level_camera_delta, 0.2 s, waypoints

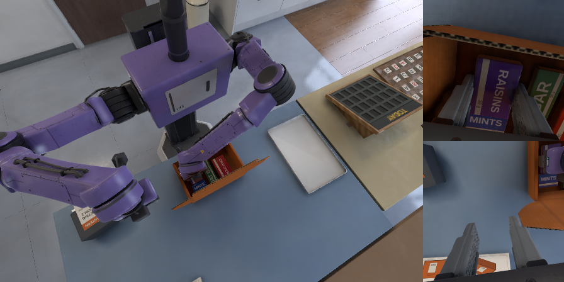R -159 547 40, -3 100 -1, 85 3 53, 40. L -44 810 177, 0 100 0, 88 0 47, 49. Base. Camera 835, 3 93 38, 100 -4 0

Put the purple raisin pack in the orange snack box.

R500500500 L500505500500500500491 B500500500
